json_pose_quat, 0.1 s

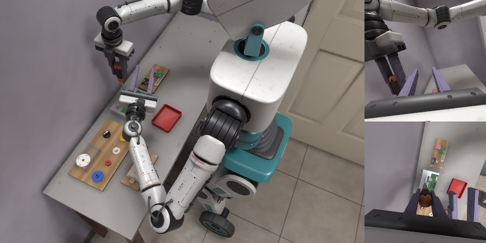R 526 81 992, 5 0 -100, -99 -10 -5, 33. L 430 46 1018, 37 -93 5, -91 -37 -20, 46. Base. Camera -59 656 1887, 25 -47 -85, -88 -47 -1
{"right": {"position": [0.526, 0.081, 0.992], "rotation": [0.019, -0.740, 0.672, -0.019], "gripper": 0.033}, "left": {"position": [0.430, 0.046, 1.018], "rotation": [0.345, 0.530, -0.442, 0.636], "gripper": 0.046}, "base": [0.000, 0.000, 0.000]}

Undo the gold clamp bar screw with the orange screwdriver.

{"right": {"position": [0.526, 0.081, 0.986], "rotation": [0.022, -0.692, 0.722, -0.020], "gripper": 0.000}}
